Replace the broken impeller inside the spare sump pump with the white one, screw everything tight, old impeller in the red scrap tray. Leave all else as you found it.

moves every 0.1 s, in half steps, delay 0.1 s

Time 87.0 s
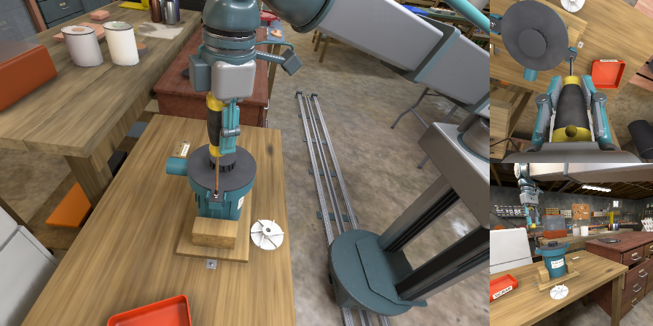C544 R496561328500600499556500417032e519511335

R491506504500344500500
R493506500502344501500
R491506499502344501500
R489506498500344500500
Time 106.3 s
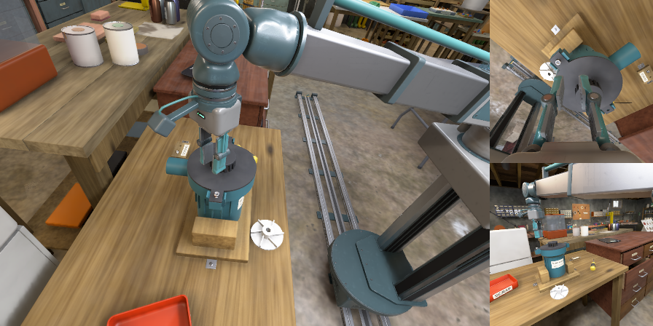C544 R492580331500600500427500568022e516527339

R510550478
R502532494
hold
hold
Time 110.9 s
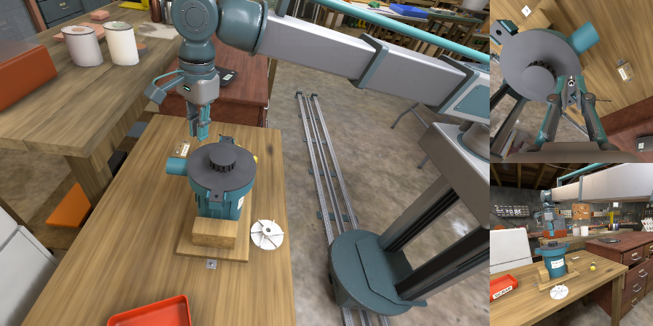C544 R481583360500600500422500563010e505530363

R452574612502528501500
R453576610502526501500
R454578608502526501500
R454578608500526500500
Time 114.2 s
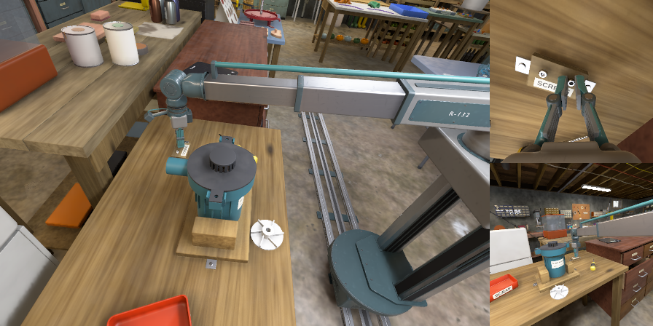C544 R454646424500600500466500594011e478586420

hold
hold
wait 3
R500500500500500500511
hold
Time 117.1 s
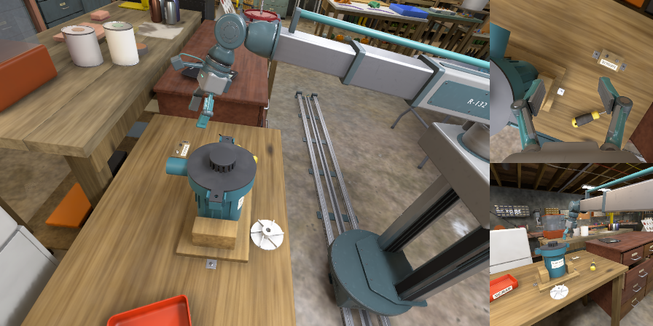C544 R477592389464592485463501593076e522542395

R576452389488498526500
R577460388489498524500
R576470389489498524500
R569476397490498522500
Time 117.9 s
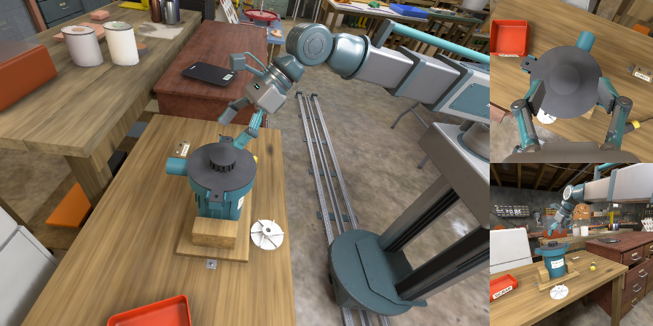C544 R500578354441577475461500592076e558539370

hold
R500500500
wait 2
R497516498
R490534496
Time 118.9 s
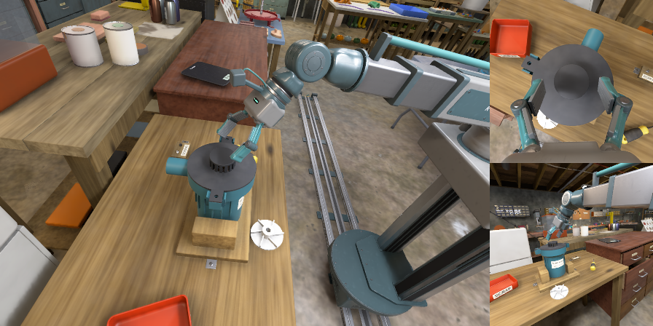C544 R498586352441577474461500592076e557545369

R492528497
hold
hold
R500500500
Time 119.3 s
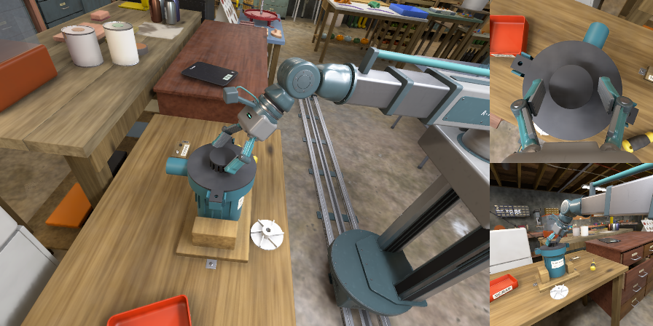C544 R496593351441577474461500592076e555551368

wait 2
R500500500500500500460
R500500500500500500460
R500500500500500500460
hold
R500500500500500500460
R500500500500500500460
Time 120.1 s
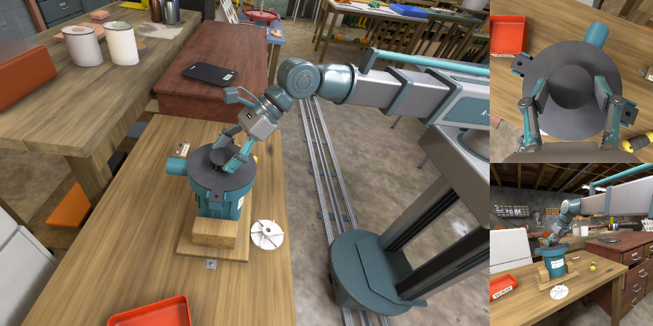C544 R496593351441577474461500592060e555551368

R500500500500500500490
R500500500500500500490
R500500500500500500490
hold
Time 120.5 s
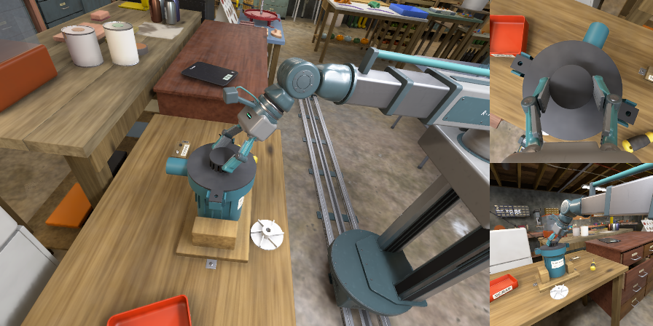C544 R496593351441577474461500592059e555551368

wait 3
R500484500
R500464500
R493436503500498500500
R483424508
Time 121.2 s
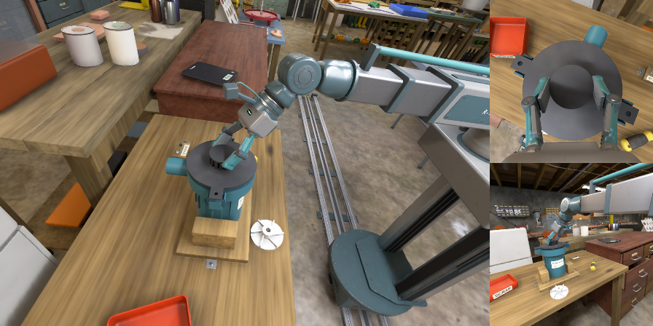C544 R496588351441577474460500592059e554547368

R445440527500494500500
R410468544500488500500
R381490559500484500500
R371498565499484502500
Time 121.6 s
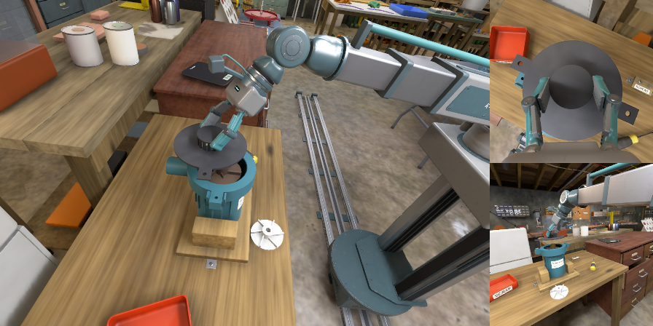C544 R484580357443577471455500589059e541540375

R370500566499484502500
R371504565499484502500
R372516563500484500500
R377532562500482500500
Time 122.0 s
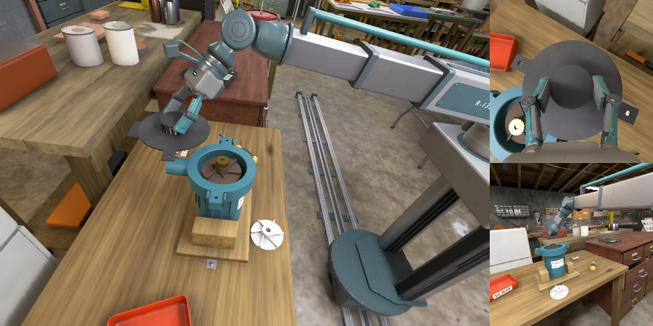C544 R462581368446576465447501585059e517541387

R389558555500480500500
R404582550500480500500
R430610536500480500500
R454628523502482501500
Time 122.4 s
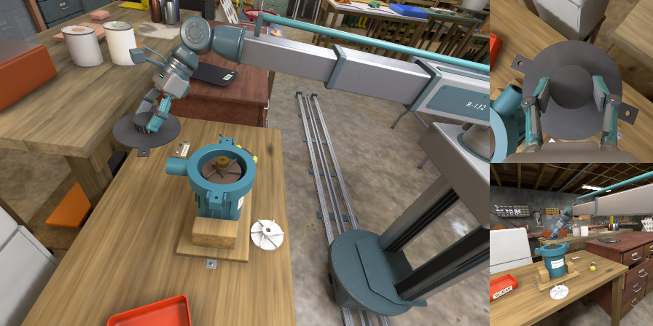C544 R444594377451577459437501578059e497551398

R477638509502484501500
R490642505500484500500
R496638502500486500500
R499632502500488500500
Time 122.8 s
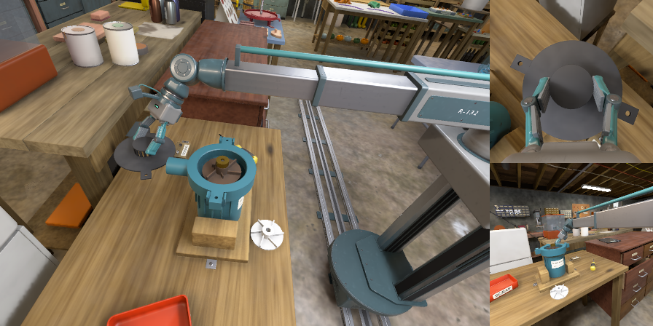C544 R441615378454577455430500572059e493567401

R500616500500492500500
R502600501
R502578501500498500500
R500558500
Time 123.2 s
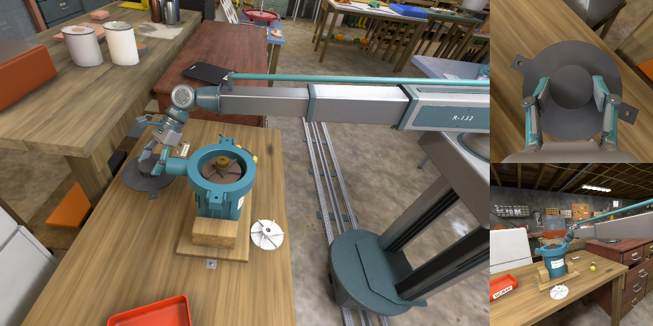C544 R441636379456576453427501569059e491589403

R500534500
R500516500
hold
hold
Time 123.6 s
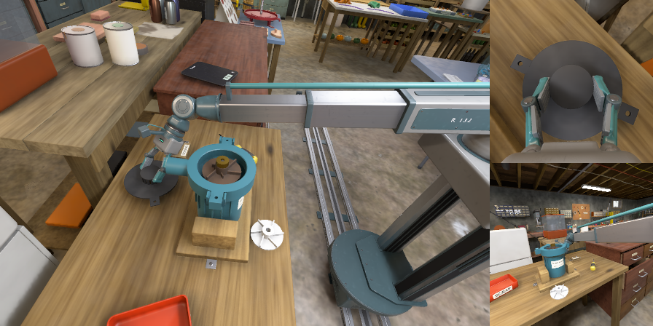C544 R441640379456576453427500568059e491593403

hold
R500514500
R499528502
R499536502501500498500
R499530502
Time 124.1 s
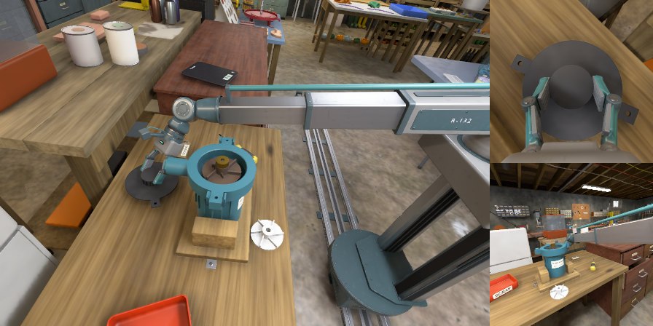C544 R441644379456577453427501568059e490596403

R502518501
hold
hold
hold
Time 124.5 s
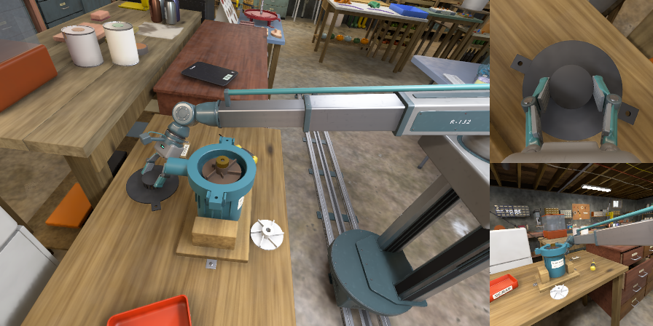C544 R441646379456577453427500568059e490598403

hold
R500502500500500500517
hold
hold
hold
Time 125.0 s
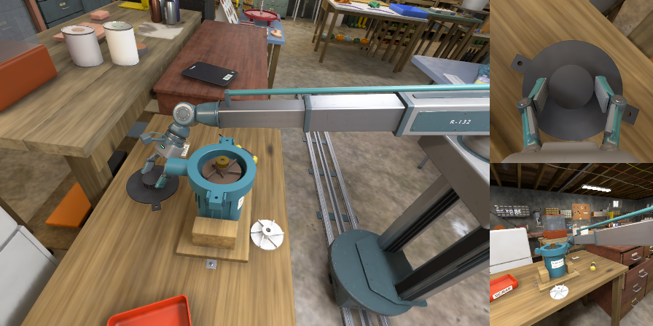C544 R441647379456577453427500568077e490598403

hold
hold
R502482501
R505460503
R511426509501500498500
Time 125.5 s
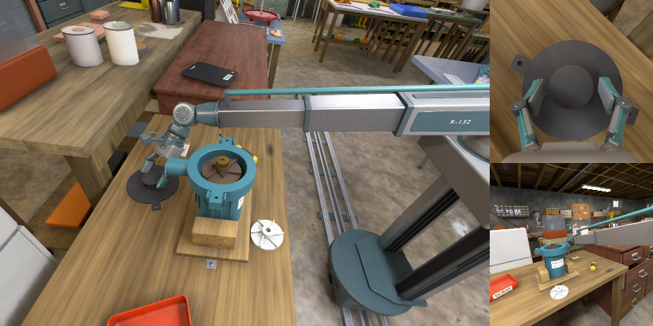C544 R441646379456577453427500568077e490598403

R517400514502502497500
R529380518506506490500
R542372520510512485500
R553368522516516479500
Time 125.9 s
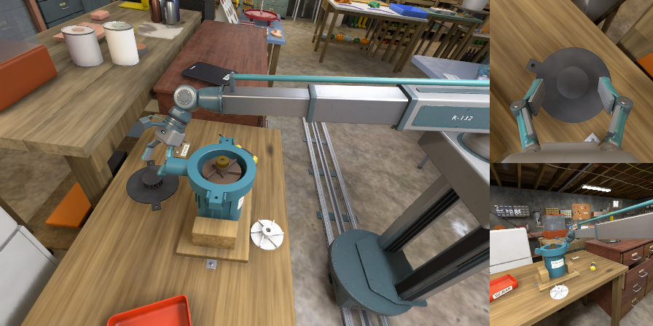C544 R445629381458579456428501570077e494578404

R561370520518518476500
R568374513519518474500
R577382499518520471500
R586394477519520470500
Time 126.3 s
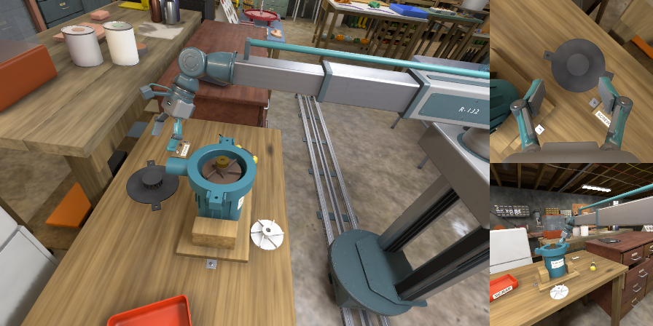C544 R455607384466588468436503577077e500554399

R595408456522522469500
R600428433521520471500
R602444418521520471500
R601460405520518472500
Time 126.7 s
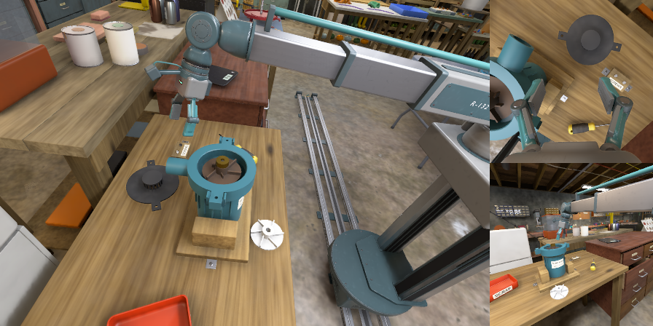C544 R469592378477595481446504584077e507541388

R600472400519518474500
R594478401516518475500
R587480408515516476500
R568484427512512481500
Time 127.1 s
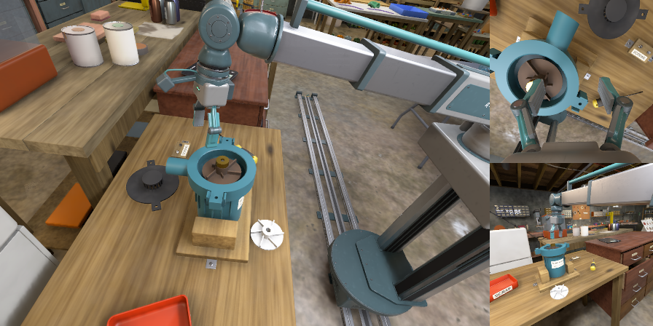C544 R486586362491599494456502590077e516534368

R548490447509508487500
R528494471
hold
hold
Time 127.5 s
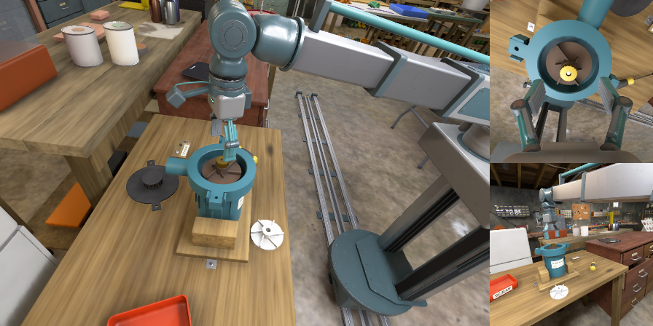C544 R496584351499600500462500592077e521532355

hold
hold
R498512499500500500461
R498524499
R498540499
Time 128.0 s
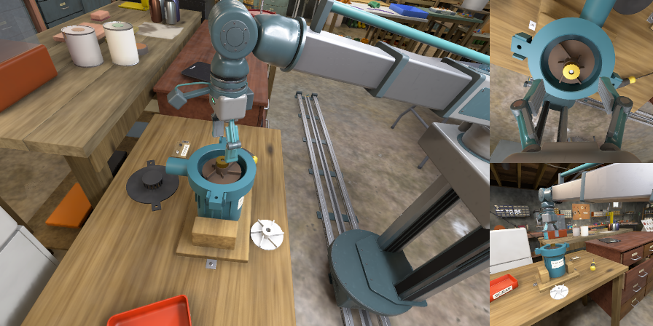C544 R496585351500600500462500592077e520533355

R498548499
R498546499
R500536500
R500520500
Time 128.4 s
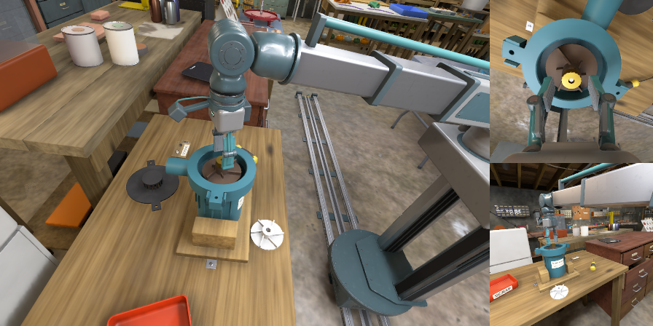C544 R496592351500600500462500592037e520539355

hold
hold
hold
R500500500500500500462
hold
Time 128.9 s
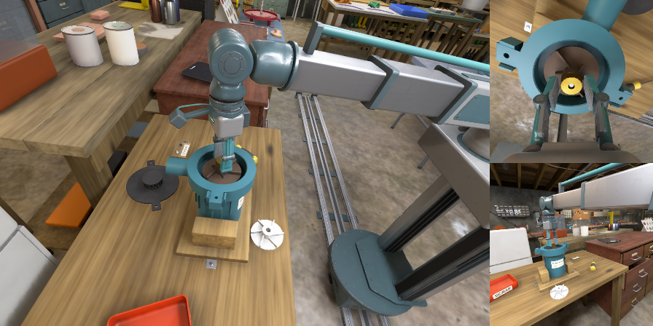C544 R496594351500600500462500592038e520540355

hold
hold
hold
hold
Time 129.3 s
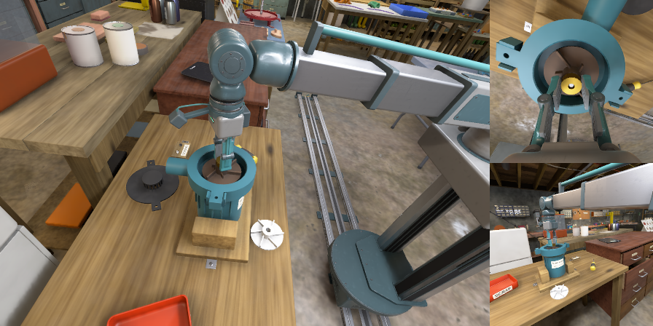C544 R496594351500600500462500592029e520540355

R500500500500492500500
R500500500500450500500
R500500500500402500500
R500500500500366500500
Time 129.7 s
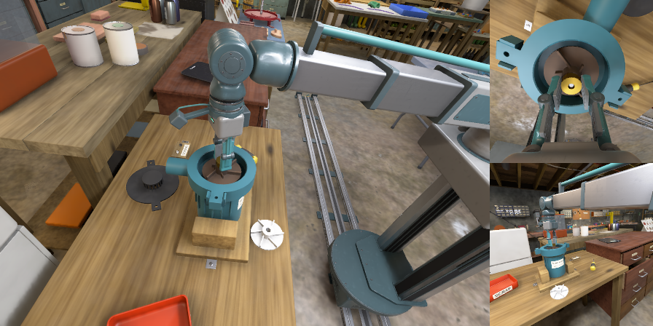C544 R496594351500600500449500586028e520540355

R500500500500352500500
R500500500500348500500
R500500500500348500500
R500500500500346500500
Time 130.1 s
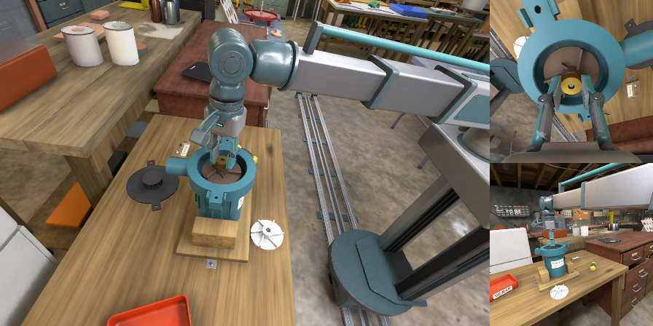C544 R496594351500600500404500529028e520540355

R500500500500346500500
R500500500500346500500
R500500500500348500500
R500500500500348500500
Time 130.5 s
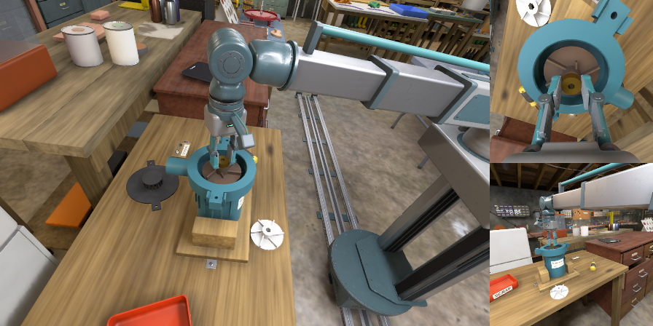C544 R496594351500600500425500434028e520540355

R498500499500346500500
R498500499500346500500
R498500499500346500500
R498500499500346500500
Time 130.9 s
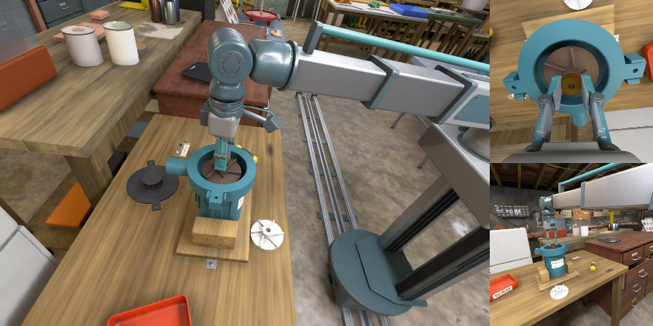C544 R496594351500600500504500400028e520540355

R498500499500346500500
R498500499500346500500
R498500499498348499500
R498500499498348499500
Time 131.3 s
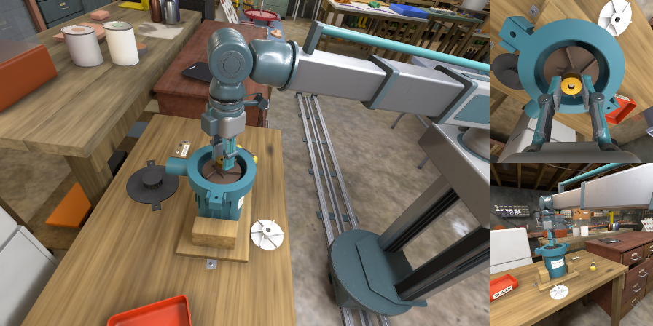C544 R496594351500600500574500432028e520540355

R498500499498346499500
R498500499498346499500
R498500499498346499500
R498500499498346499500
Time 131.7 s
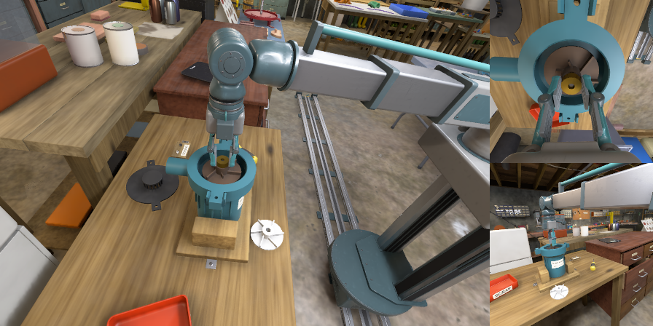C544 R496594351500600500599500515028e520540355

R498500499500346500500
R500500500500346500500
R500500500500356500500
R500500500500396500500
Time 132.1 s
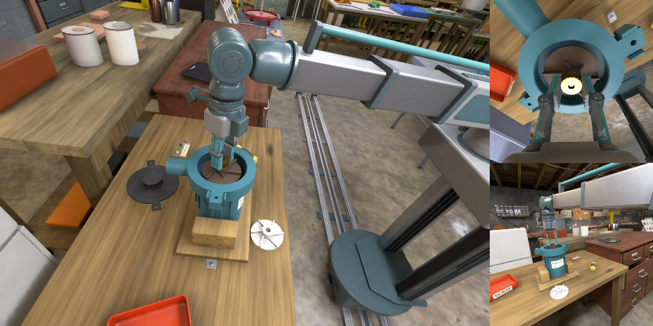C544 R496594351500600500540500592028e520540355

hold
hold
hold
hold
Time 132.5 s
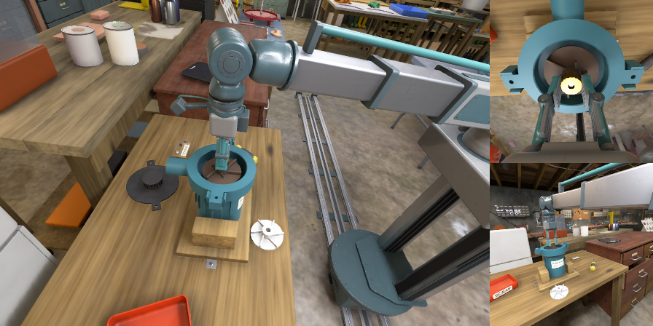C544 R496594351500600500506500600028e520540355

R500500500500500500510
R500500500500500500508
hold
hold
hold
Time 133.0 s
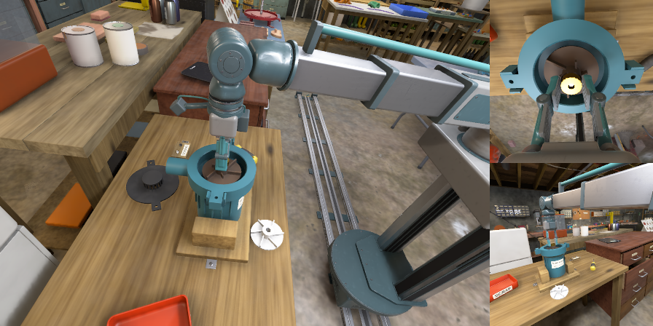C544 R496594351500600500506500600036e520540355

hold
R500500500500508500500
R500500500500550500500
R500500500500598500500
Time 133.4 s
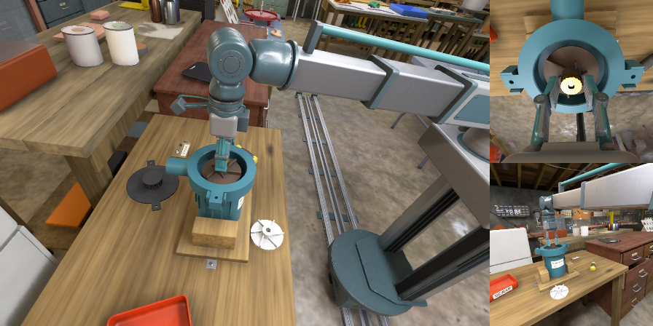C544 R496594351500600500514500599036e520540355

R500500500500634500500
R500500500500648500500
R500500500500652500500
R500500500500652500500
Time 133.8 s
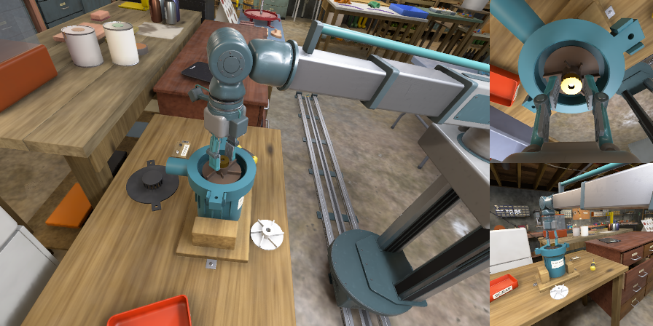C544 R496594351500600500581500558036e520540355

R500500500500652500500
R500500500500652500500
R500500500500654500500
R500500500500654500500
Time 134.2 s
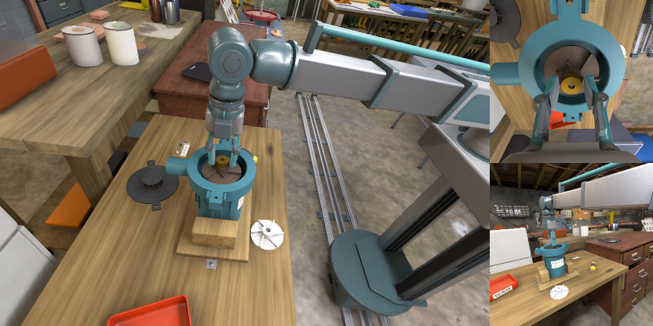C544 R496594351500600500596500473036e520540355

R500500500500654500500
R500500500500654500500
R500500500500654500500
R500500500500652500500
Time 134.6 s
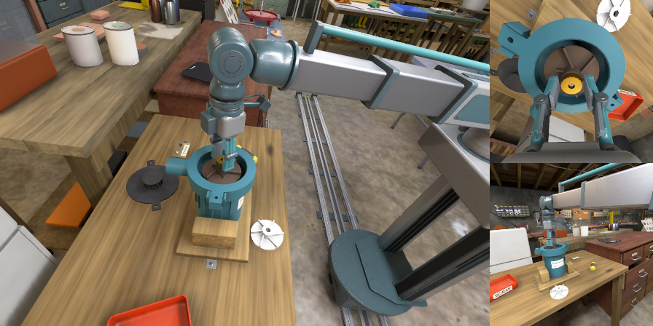C544 R496594351500600500539500408036e520540355

R500500500498652499500
R500500500498652499500
R500500500500654500500
R500500500501654498500
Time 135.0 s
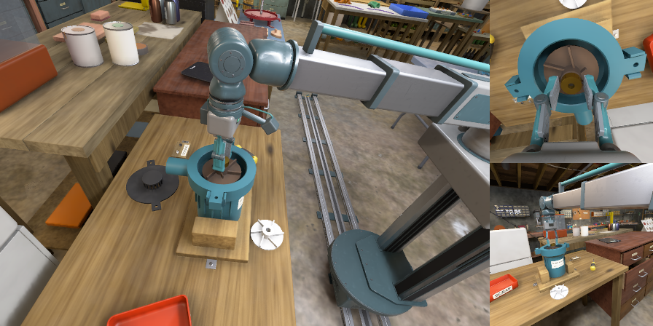C544 R496594351500600500452500412036e520540355

R501500498500654500500
R500500500500652500500
R500500500500652500500
R500500500500652500500
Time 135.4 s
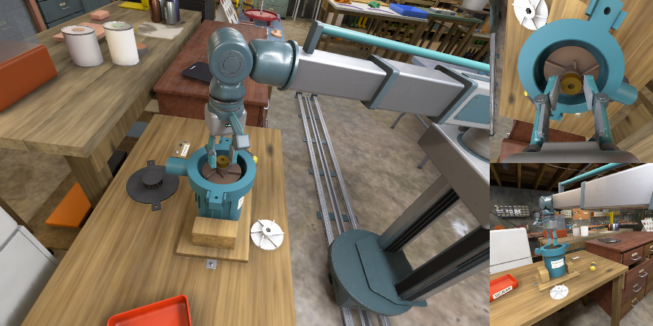C544 R496594351500600500404500471036e520540355

R500500500500654500500
R500500500500654500500
R500500500500654500500
R500500500500646500500
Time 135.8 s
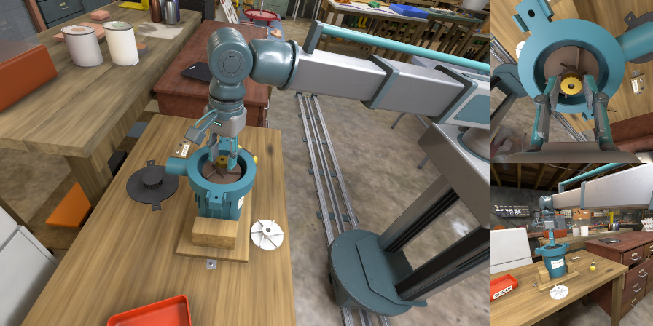C544 R496594351500600500425500566036e520540355

R500500500500604500500
hold
R500500500500518500500
hold
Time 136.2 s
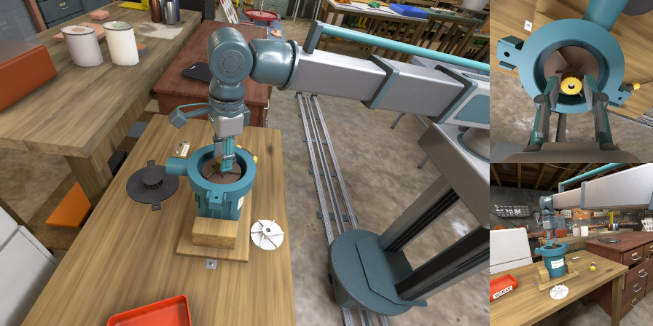C544 R496594351500600500461500592036e520540355

hold
hold
R500500500500500500464
hold
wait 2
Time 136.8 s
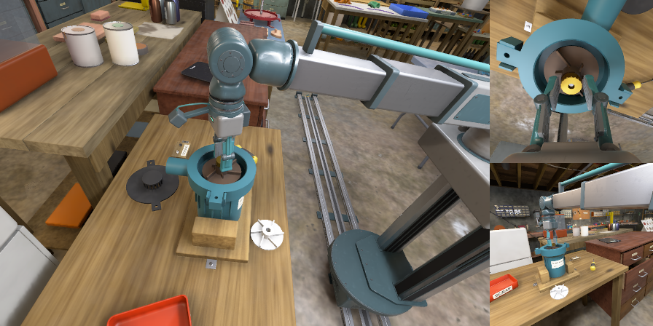C544 R496594351500600500462500593029e520540355

hold
hold
hold
hold
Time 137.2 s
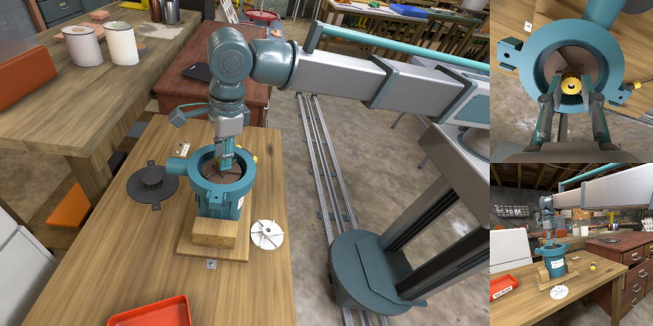C544 R496594351500600500462500593028e520540355

R500500500500472500500
R500500500500426500500
R500500500500382500500
R500500500500358500500
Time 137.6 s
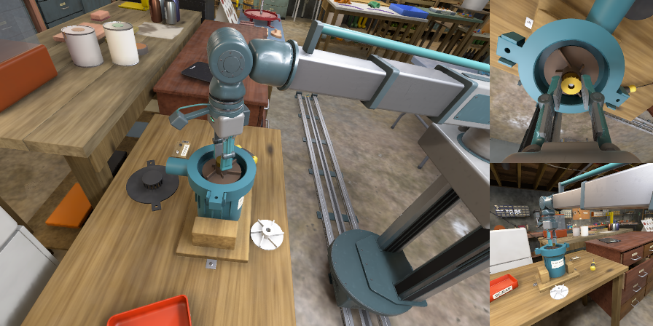C544 R496594351500600500441500581028e520540355

R500500500500348500500
R500500500500346500500
R500500500500346500500
R500500500500346500500
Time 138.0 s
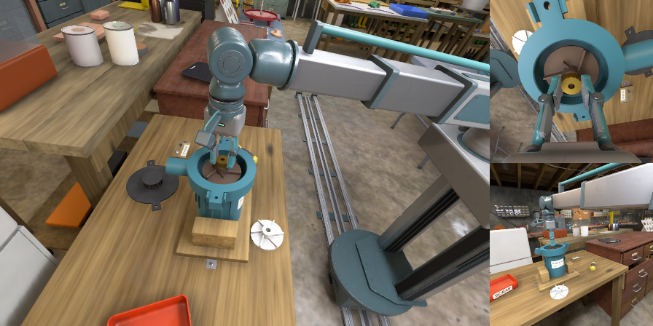C544 R496594351500600500400500507028e520540355

R500500500500346500500
R500500500500346500500
R500500500500348500500
R500500500500348500500
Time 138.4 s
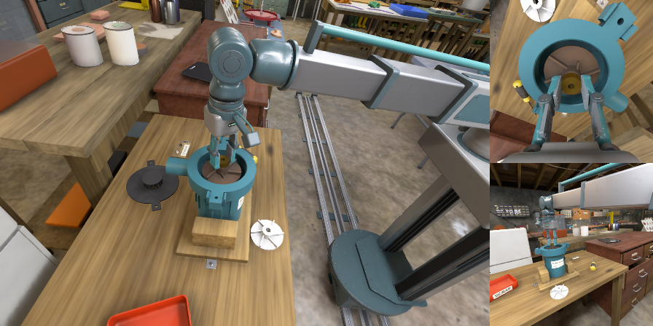C544 R496594351500600500433500426028e520540355

R498500499500348500500
R498500499498346499500
R498500499498346499500
R498500499498346499500
